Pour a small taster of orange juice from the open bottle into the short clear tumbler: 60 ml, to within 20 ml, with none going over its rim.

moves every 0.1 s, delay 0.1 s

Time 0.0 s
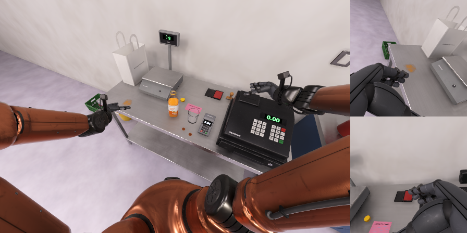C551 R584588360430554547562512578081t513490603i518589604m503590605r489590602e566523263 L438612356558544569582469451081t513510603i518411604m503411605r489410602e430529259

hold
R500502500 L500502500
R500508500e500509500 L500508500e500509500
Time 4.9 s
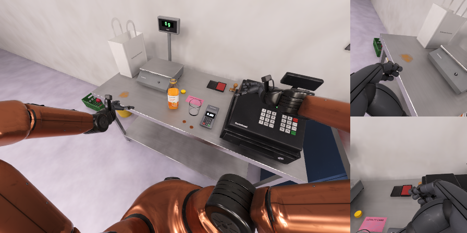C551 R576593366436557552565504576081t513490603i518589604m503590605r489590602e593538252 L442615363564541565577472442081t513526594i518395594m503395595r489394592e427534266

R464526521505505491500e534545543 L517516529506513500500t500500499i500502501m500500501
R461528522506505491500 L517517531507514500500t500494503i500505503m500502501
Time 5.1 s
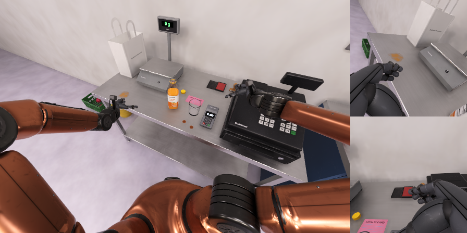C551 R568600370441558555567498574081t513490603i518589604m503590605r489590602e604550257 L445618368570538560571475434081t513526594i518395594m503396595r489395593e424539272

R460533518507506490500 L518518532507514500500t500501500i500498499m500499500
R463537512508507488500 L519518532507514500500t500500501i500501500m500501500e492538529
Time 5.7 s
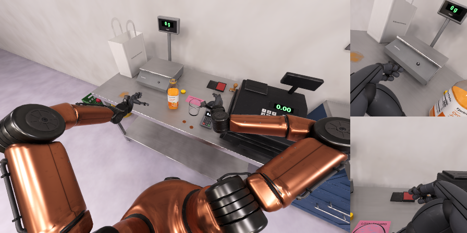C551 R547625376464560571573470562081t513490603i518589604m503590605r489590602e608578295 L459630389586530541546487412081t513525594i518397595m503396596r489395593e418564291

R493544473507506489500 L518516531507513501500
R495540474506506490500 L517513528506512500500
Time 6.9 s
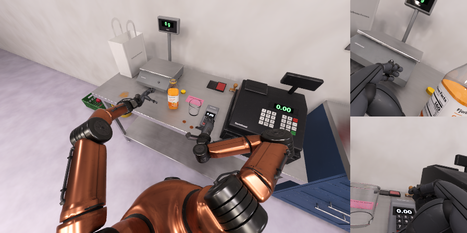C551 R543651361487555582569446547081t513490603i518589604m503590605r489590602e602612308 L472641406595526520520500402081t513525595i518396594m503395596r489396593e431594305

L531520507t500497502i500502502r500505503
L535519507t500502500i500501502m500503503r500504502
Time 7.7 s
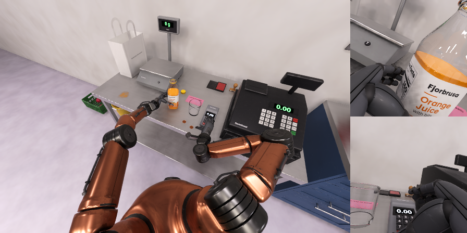C551 R543651361487555582569446547081t513490603i518589604m503590605r489590602e601612308 L496652412595526520521500402081t513518600i517405601m503405603r490407601e449609309

Lt500496502
Lt500496501m500501500
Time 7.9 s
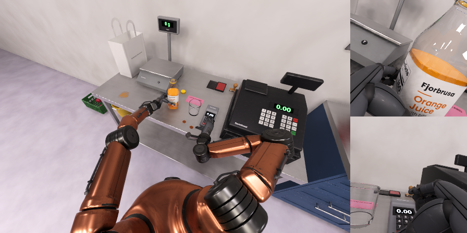C551 R543651361487555582569446547081t513490603i518589604m503590605r489590602e601612308 L497652412594526520521500402081t513516601i517408603m503408604r490408601e451610309

Lt500490503i500504501m500502500r500505501
L500499500t500496502i500504502m500504501r500504501
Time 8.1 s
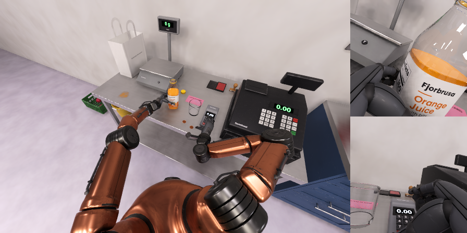C551 R543651361487555582569446547081t513490603i518589604m503590605r489590602e602612308 L497652412594526520521500402081t513513602i517409603m503408604r490408601e451610309

hold
Lt500500501r500507501
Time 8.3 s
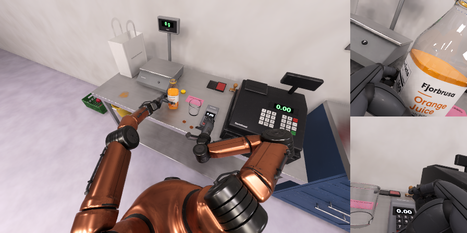C551 R543651361487555582569446547081t513490603i518589604m503590605r489590602e601612308 L497652412594526520521500402081t513509603i517411604m503410604r490411601e451610309

Lt500498501i500503501m500507501
Lt500497501i500505500r500506500
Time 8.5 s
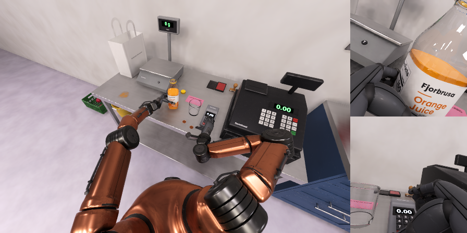C551 R543651361487555582569446547081t513490603i518589604m503590605r489590602e601612308 L497652412594526520521500402081t513510603i517413605m503412605r490414602e451610309

Lt500501499r500505500
Lt500501500i500499500m500505500r500505500
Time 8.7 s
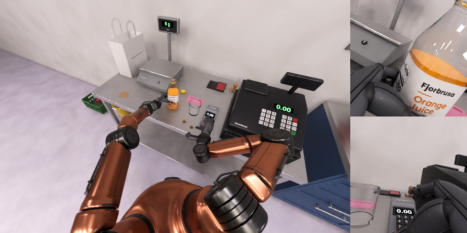C551 R543651361487555582569446547081t513490603i518589604m503590605r489590602e601612308 L497652412594526520521500402080t513509604i517416605m503417605r490418602e451610309

Lm500504500r500505500
Lt500502499m500504500r499500500
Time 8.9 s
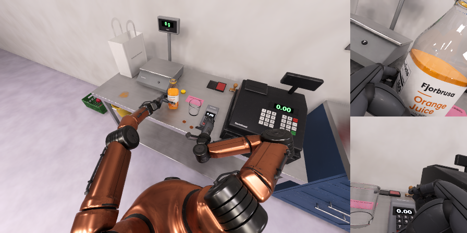C551 R543651361487555582569446547081t513490603i518589604m503590605r489590602e601612308 L497652412594526520521500402080t513510603i517415605m503420605r490420602e451610309

Lm500505500r500499500
Lm500505500
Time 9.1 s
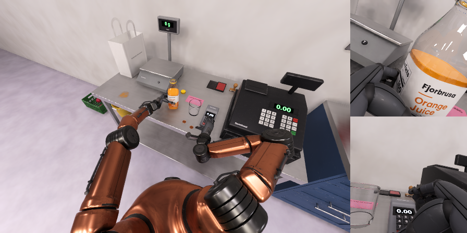C551 R543651361487555582569446547081t513490603i518589604m503590605r489590602e601612308 L497652412594526520521500402080t513510603i517413605m503422606r489421602e451610309

Lt500499500i500501500m500500499r500501500
Lt500486503i500508502m500503499r500502500
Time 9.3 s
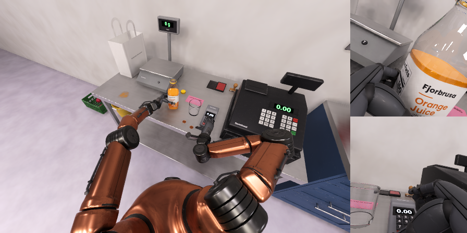C551 R543651361487555582569446547081t513490603i518589604m503590605r489590602e601612308 L497652412594526520521500402080t513511603i517414605m504423606r490420602e451610309

Lt500472504i500515503m500507500r500504500
Lt501467502i500518503m500509500r500505500
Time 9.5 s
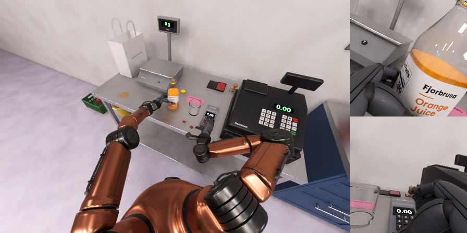C551 R543651361487555582569446547081t513490603i518589604m503590605r489590602e601612308 L497652412594526520521500402074t513507604i517417606m504423605r489421602e451610309

Lm500510499r500505500
Lt501466501i500519500m500515498r500506500
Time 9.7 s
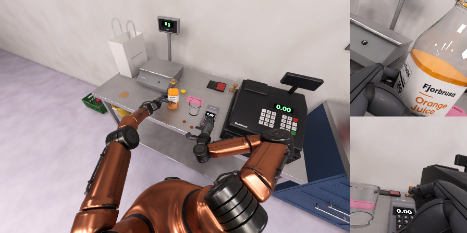C551 R543651361487555582569446547081t513490603i518589604m503590605r489590602e601612308 L497652412594526520521500402069t513503605i517420607m503424605r489423602e451610309

Lr500506500
hold
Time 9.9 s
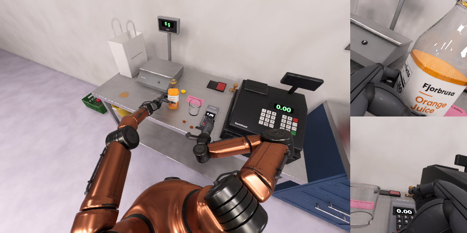C551 R543651361487555582569446547081t513490603i518589604m503590605r489590602e601612308 L497652412594526520521500402065t513502605i517424607m503426605r489424602e451610309

Li500511500r500506500
L500499500
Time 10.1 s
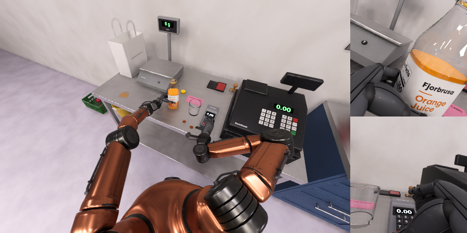C551 R543651361487555582569446547081t513490603i518589604m503590605r489590602e601612308 L497652412594526520521500402063t513501606i517426607m503426605r489425602e451610309

L500493500
L500485500
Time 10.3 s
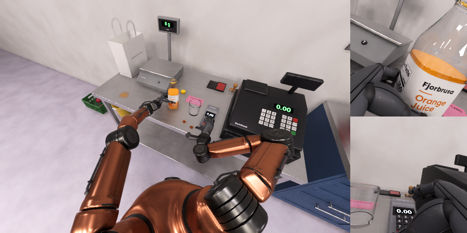C551 R543651361487555582569446547081t513490603i518589604m503590605r489590602e601612308 L497652412594526520521500402063t513501606i517425607m503426605r489425602e451610309

L499476500502498502500
L499472498504496505500
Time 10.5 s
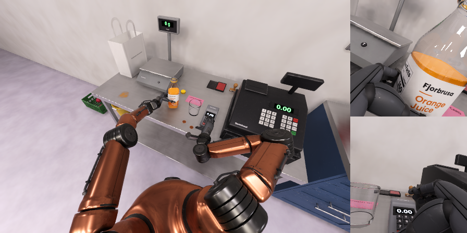C551 R543651361487555582569446547081t513490603i518589604m503590605r489590602e601612307 L497649412594527521521500402063t512501606i517425607m503426605r489425602e450607309

L499476497506494507500
Re499500500 L500484496507493509500e480482497
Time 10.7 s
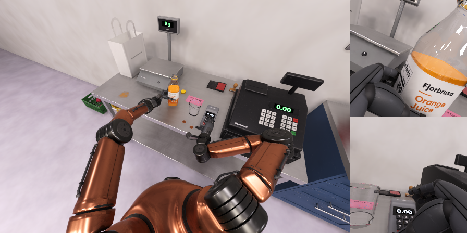C551 R543651361487555582569446547081t513490603i518589604m503590605r489590602e601612308 L497643412592530525525505403063t512501606i517425607m503426605r489425602e447600309

L501490496507493510500
L501493496508493510500
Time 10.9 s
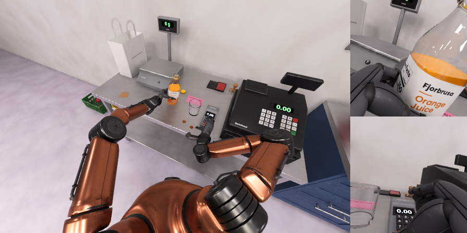C551 R543651361487555582569446547081t513490603i518589604m503590605r489590602e601612308 L497641412588535532530512405063t511501606i517425607m503426605r489425602e442596308

L501495496508493511500
L500495497508492511500
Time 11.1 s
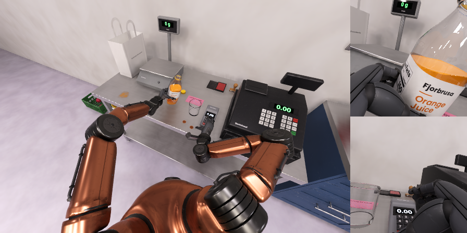C551 R543651361487555582569446547081t513490603i518589604m503590605r489590602e602612308 L497641411583539539534520408063t511501606i517425607m503426605r489425602e441593308

L499495497508491510500
L499496497508491510500t503470500i500511500
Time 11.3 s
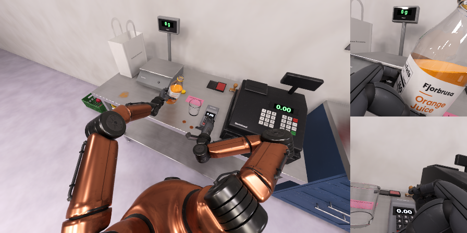C551 R543651361487555582569446547081t513490603i518589604m503590605r489590602e601612308 L497640411577544546537528412063t511501606i517425607m503426605r489425602e444588308

L499496498508492510500
L500497498508493511500
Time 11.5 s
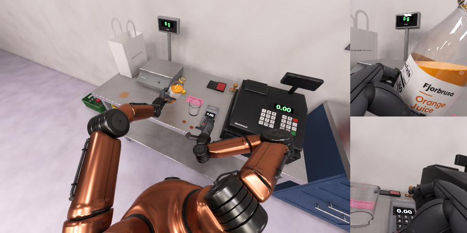C551 R543651361487555582569446547081t513490603i518589604m503590605r489590602e601612308 L497640411570547554540536416063t512501606i517426607m503426605r489425602e448584308

L500497498508493511500
L501498497507494511500
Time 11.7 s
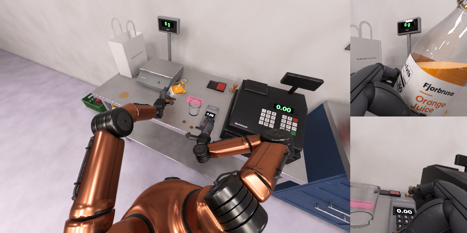C551 R543651361487555582569446547081t513490603i518589604m503590605r489590602e601612308 L496640411563549560541545421063t512501606i517426607m503426605r489425602e452583308

L501499497507495512500
L501500498508495512500
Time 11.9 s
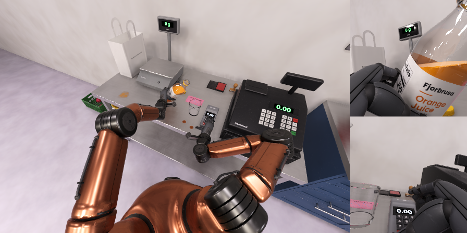C551 R543651361487555582569446547081t513490603i518589604m503590605r489590602e601612308 L496640410556551566540552425063t512501606i517426607m503426605r489425602e456582308

L501502498508496512500
L501503498507497513500
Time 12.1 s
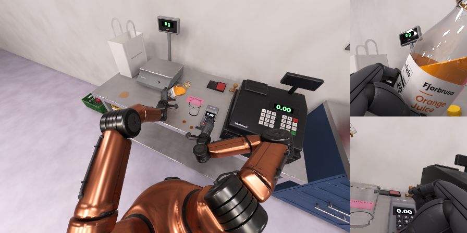C551 R543651361487555582569446547081t513490603i518589604m503590605r489590602e601612308 L496641410548552571538560430063t513501606i517426607m503426605r489425602e459582308

L501503499506498513500
L502504498506499513500
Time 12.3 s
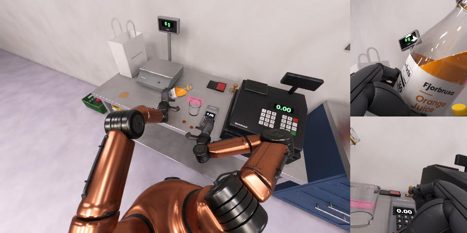C551 R543651361487555582569446547081t513490603i518589604m503590605r489590602e601612308 L496642410542553574532567434063t513501606i517426607m503426605r489425602e462583308

L501504498505500513500
L501504499505500513500
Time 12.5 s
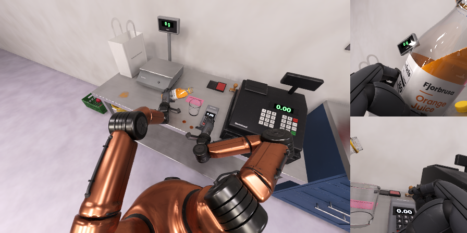C551 R543651361487555582569446547081t513490603i518589604m503590605r489590602e601612308 L496644410536554576526573437063t513501606i517426607m503426605r489425602e464585308

L501503499504500510500
L500501498503500506500t500471500r501506500
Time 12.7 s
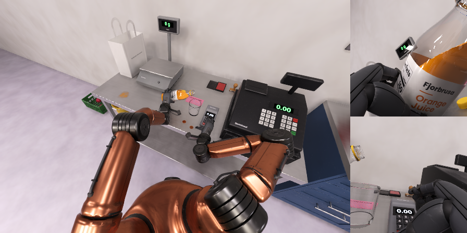C551 R543651361487555582569446547081t513490603i518589604m503590605r489590602e601612308 L497645410531554578518577439063t513501606i517426607m503426605r489425602e466586308

L500499498501500503500
hold
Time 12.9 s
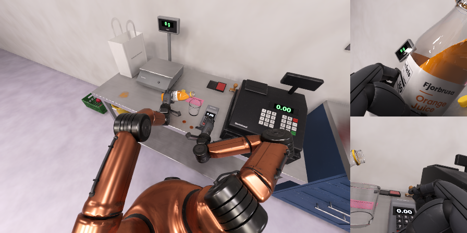C551 R543651361487555582569446547081t513490603i518589604m503590605r489590602e601612308 L497646410529554579515579440063t513502606i517426607m503426605r489426602e467587308

hold
L500498499
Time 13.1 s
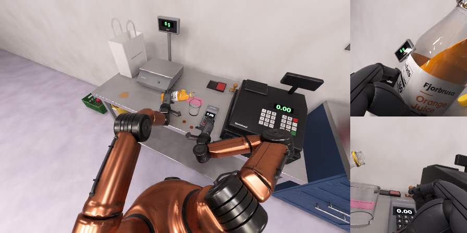C551 R543651361487555582569446547081t513490603i518589604m503590605r489590602e601612308 L497646410528554579515579440063t513502605i517426607m503427605r489426602e468587308

hold
L499497499501500501500
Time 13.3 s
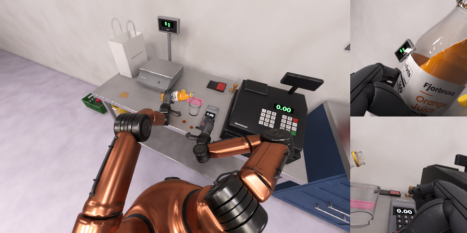C551 R543651361487555582569446547081t513490603i518589604m503590605r489590602e601612308 L497646410528554579515579440063t513502605i517426607m503427605r489426602e468587308

L497495500502500503500
L496496500502500505500
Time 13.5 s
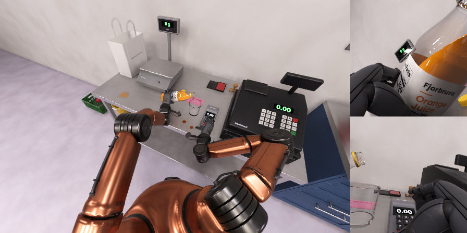C551 R543651361487555582569446547081t513490603i518589604m503590605r489590602e601612308 L496646410528554579514579441063t513502605i517426607m503427605r489426602e468587308

L496499501502500505500
L496504500503500505500
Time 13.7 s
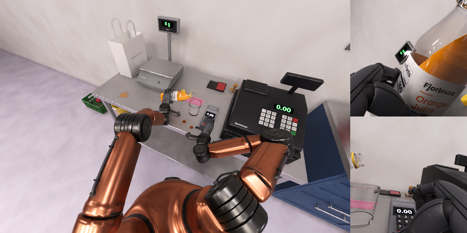C551 R543651361487555582569446547081t513490603i518589604m503590605r489590602e601612308 L495645410525554580510581442063t513502605i517426607m503427605r489426602e468587308

L496507500503500506500
L497505500502500506500t501466499i500513499
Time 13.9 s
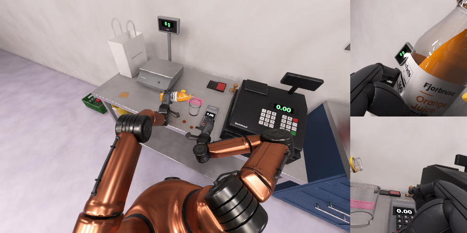C551 R543651361487555582569446547081t513490603i518589604m503590605r489590602e601612308 L494647411523553581507582444063t513502605i517426607m503427605r489426602e468588308

L498501500502500506500
L499496499502500505500
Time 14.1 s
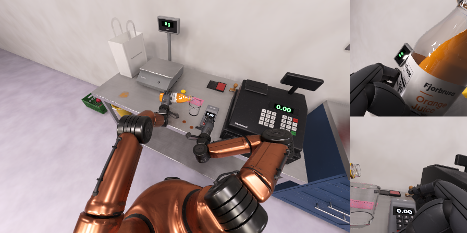C551 R543651361487555582569446547081t513490603i518589604m503590605r489590602e601612308 L494648411521553582503583445063t513502605i517427606m503427605r489426602e468590309

L500495499502500504500
L500494499502500503500
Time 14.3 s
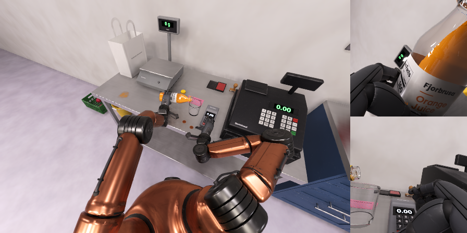C551 R543651361487555582569446547081t513490603i518589604m503590605r489590602e601612308 L494648411519553583500584446063t513502605i517427606m503427605r489426602e469590309

L499494499
hold
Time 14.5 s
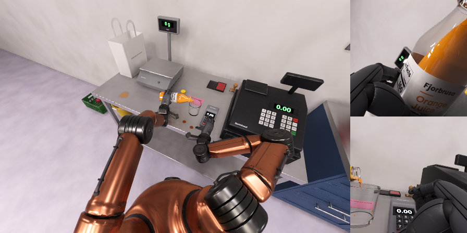C551 R543651361487555582569446547081t513490603i518589604m503590605r489590602e601612308 L494647411518552583498585447063t513502605i517427606m503427605r489426602e469590308

L500497499500500500500
hold
